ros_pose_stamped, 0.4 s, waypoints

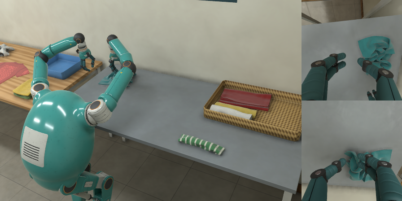R 591 12 159, 5 1 -100, -18 98 0, 27, tips 0 -22 146, 12 21 147, -12 21 147. L 521 210 183, 14 0 -99, 98 -17 14, 27, tips 0 23 145, 12 -22 146, -12 -22 147. Base. Camera -836 -1217 1153, 68 47 -56, 51 -85 -10
right_pose: {position: {x: 0.5907, y: 0.0120, z: 0.1590}, orientation: {x: -0.089, y: 0.996, z: 0.005, w: 0.026}}
right_gripper: {position: 0.0265}
right_thumb: {thumb_x: 0.0000, thumb_y: -0.0224, thumb_z: 0.1457}
right_index: {index_x: 0.0115, index_y: 0.0212, index_z: 0.1469}
right_middle: {middle_x: -0.0115, middle_y: 0.0213, middle_z: 0.1469}
left_pose: {position: {x: 0.5210, y: 0.2101, z: 0.1825}, orientation: {x: 0.762, y: 0.643, z: 0.055, w: 0.046}}
left_gripper: {position: 0.0275}
left_thumb: {thumb_x: 0.0000, thumb_y: 0.0226, thumb_z: 0.1454}
left_index: {index_x: 0.0115, index_y: -0.0222, index_z: 0.1465}
left_middle: {middle_x: -0.0115, middle_y: -0.0218, middle_z: 0.1466}
base: {forward: 0.0000, left: 0.0000, turn_left: 0.000}

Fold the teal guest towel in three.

right_pose: {position: {x: 0.5913, y: 0.0117, z: 0.1592}, orientation: {x: -0.089, y: 0.996, z: 0.004, w: 0.026}}
right_gripper: {position: 0.0262}
right_thumb: {thumb_x: 0.0000, thumb_y: -0.0220, thumb_z: 0.1456}
right_index: {index_x: 0.0115, index_y: 0.0213, index_z: 0.1468}
right_middle: {middle_x: -0.0115, middle_y: 0.0214, middle_z: 0.1469}
left_pose: {position: {x: 0.5216, y: 0.2097, z: 0.1822}, orientation: {x: 0.762, y: 0.643, z: 0.054, w: 0.047}}
left_gripper: {position: 0.0277}
left_thumb: {thumb_x: 0.0000, thumb_y: 0.0227, thumb_z: 0.1453}
left_index: {index_x: 0.0115, index_y: -0.0223, index_z: 0.1464}
left_middle: {middle_x: -0.0115, middle_y: -0.0220, middle_z: 0.1465}
base: {forward: 0.0000, left: 0.0099, turn_left: 0.000}
